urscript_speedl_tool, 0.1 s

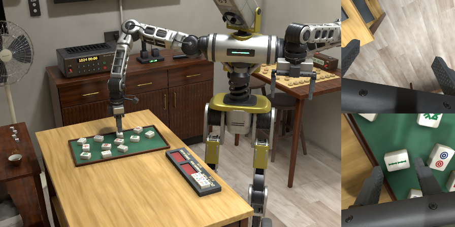R -257 845 1703, 0 100 0, 22 0 -97, 48. L 393 526 1278, 0 100 0, 98 0 -22, 110. Base. Camera 903, -1 42 91, 100 2 0

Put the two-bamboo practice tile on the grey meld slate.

speedl(in_tool([0.000, 0.000, 0.000, 0.00, 0.00, 0.00]), a=5) # right
rq_move(144) # right
speedl(in_tool([0.000, 0.000, 0.000, 0.00, 0.00, 0.00]), a=5) # left
rq_move(0) # left
set_base([0.000, 0.000, 0.00])
